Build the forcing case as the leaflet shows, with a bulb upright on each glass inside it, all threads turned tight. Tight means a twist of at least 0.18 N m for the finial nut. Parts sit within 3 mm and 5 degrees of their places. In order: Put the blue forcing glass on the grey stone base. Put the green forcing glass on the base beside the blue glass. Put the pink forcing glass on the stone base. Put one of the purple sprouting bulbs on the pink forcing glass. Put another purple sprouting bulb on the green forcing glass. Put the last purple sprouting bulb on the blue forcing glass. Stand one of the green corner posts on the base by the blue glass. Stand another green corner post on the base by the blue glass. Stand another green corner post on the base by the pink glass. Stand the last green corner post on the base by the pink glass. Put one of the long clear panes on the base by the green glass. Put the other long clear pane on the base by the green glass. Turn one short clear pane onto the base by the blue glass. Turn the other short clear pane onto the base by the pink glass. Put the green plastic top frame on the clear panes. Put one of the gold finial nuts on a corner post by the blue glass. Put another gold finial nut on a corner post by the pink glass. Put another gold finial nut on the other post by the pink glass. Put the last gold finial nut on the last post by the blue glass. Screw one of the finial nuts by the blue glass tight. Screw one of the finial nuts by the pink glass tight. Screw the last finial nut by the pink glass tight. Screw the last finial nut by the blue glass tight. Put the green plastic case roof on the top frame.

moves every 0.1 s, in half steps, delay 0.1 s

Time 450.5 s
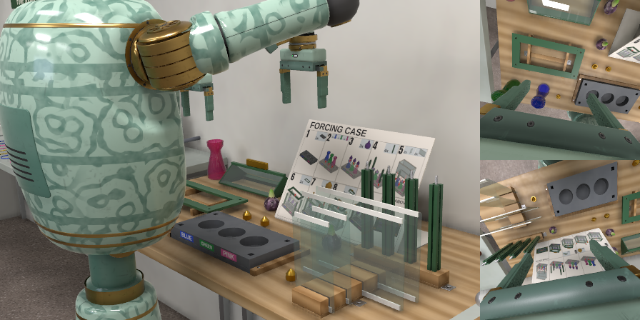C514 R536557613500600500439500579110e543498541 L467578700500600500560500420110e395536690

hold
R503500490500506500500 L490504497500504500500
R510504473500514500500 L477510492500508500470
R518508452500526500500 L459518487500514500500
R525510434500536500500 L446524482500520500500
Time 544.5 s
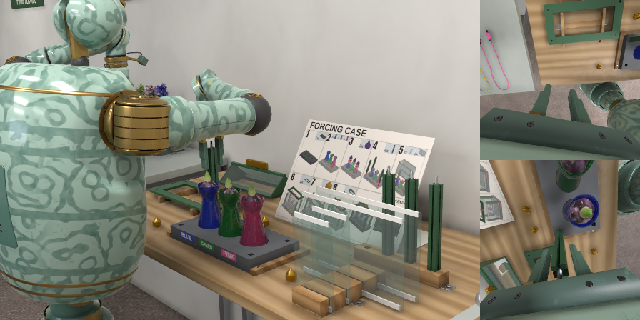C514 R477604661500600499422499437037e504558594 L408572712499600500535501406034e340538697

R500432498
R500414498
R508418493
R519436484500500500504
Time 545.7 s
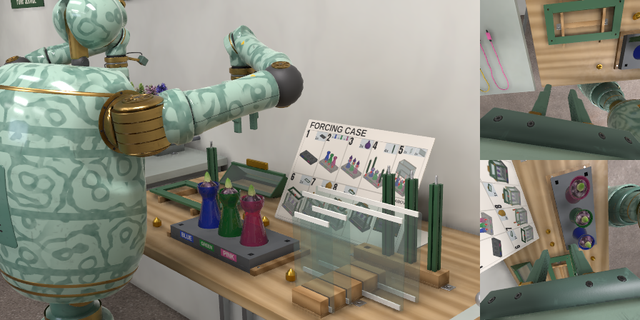C514 R503576640500600500422500437041e521540572 L408572712499600500535501406034e340538697

R585498431498500500500e528504428
R583498431
R583498433
R583498433
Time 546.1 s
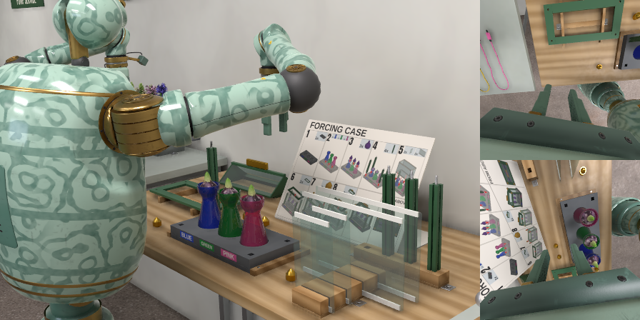C514 R521576625499600500422499437041e528540555 L408572712499600500535501406034e340538697

R585496433
R585498433
R583498433
R583498433
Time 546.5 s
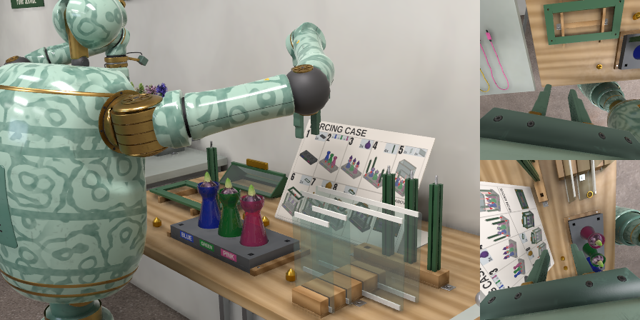C514 R539575611499600500422499437041e530539542 L408572712499600500535501406034e340538697

R585498433500500500500
R585500433
R583504433
R583510433
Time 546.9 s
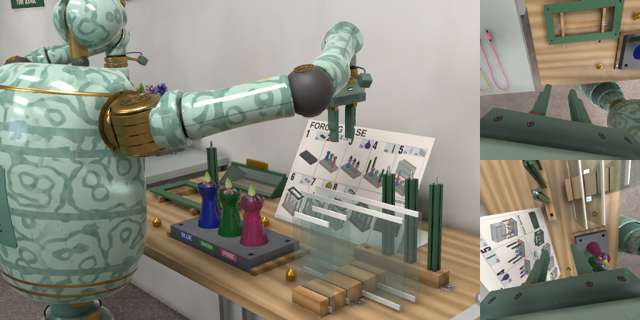C514 R558575597498600501423499437041e530538532 L408572712499600500535501406034e340538697

R577518438
R572526444
R551534460
R528536478
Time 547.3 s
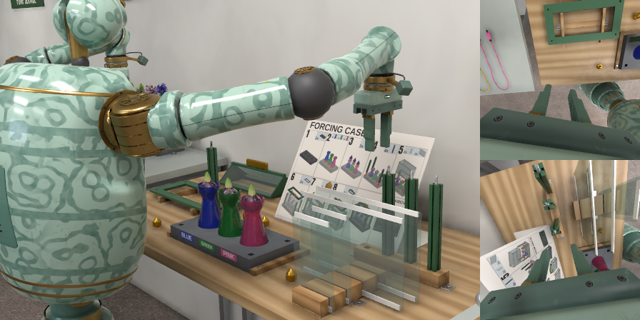C514 R575579583498600501422499437041e530539529 L408572712499600501535501406034e340538697

R511524491
hold
hold
hold
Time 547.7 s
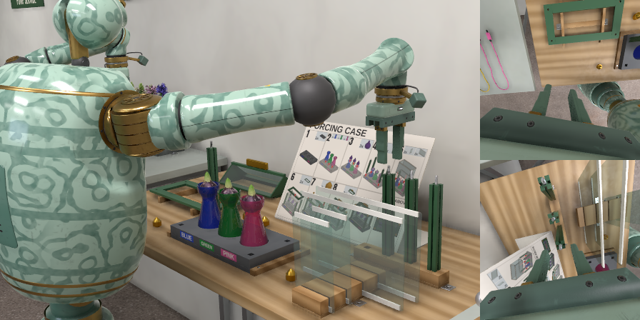C514 R578585580498600501422499437041e530541528 L408572712499600500535501406034e340538697

hold
R498514500
R496530500500500498500
R498546500
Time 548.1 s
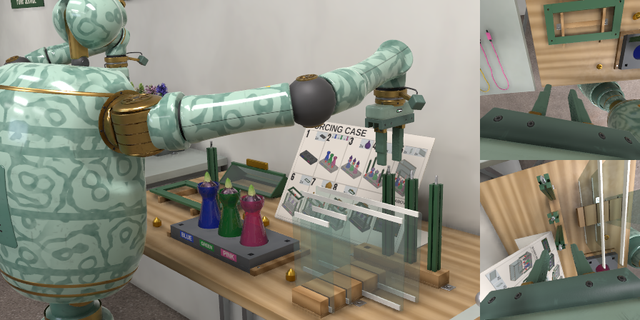C514 R578587580499600501422499437041e530542528 L408572712499600500535501406034e340538697

R500556500
R500562498
R498560498
R498546500
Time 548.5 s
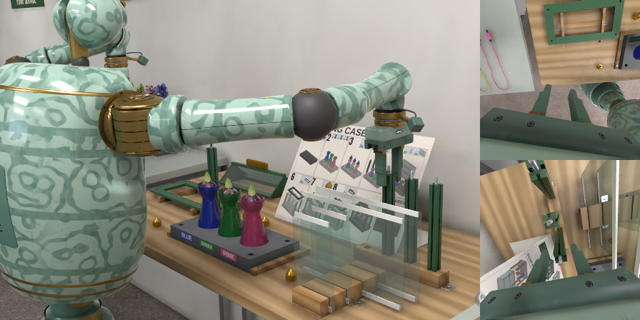C514 R578599580500600500422500437041e530548526 L408572712499600500535501406034e340538697

R498530500
R500514500
R500504498
hold
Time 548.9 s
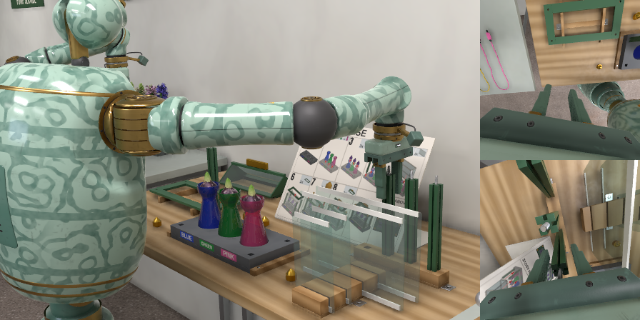C514 R578605581500600500422500437041e530552526 L408572712499600500535501406034e340538697

R498498500502500500460
R498498500502500500460
R500500498500500500460
R500500498500500500481
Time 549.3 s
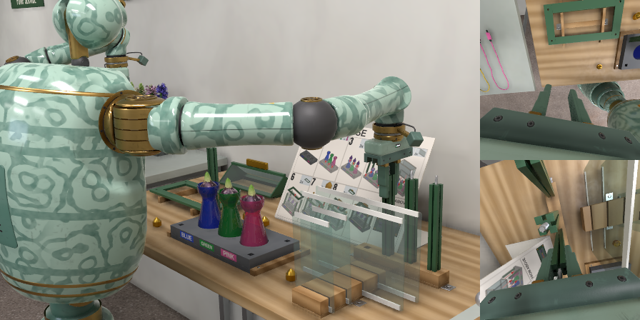C514 R578605580500600501422500437019e530552526 L408572712499600500535501406034e340538697

R500496500
R500482500
R500466500
R498460500
R498466500
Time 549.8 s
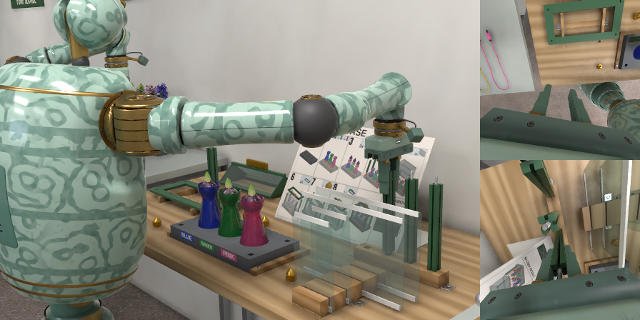C514 R578601580500600501422500437019e530550526 L408572712499600500535501406034e340538697

R500480500
R500492498
hold
hold
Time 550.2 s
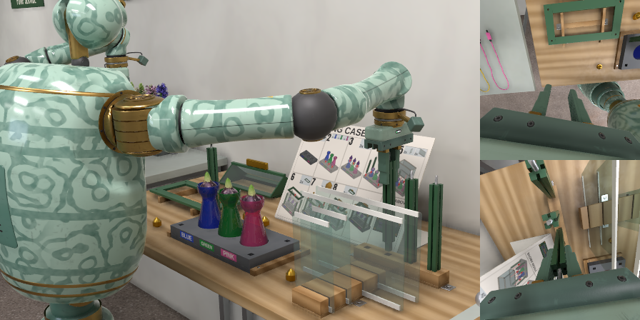C514 R578597580500600501422500437019e530548526 L408572712499600500535501406034e340538697

R494472502
R487446507
R465426517
R444422526498500498500
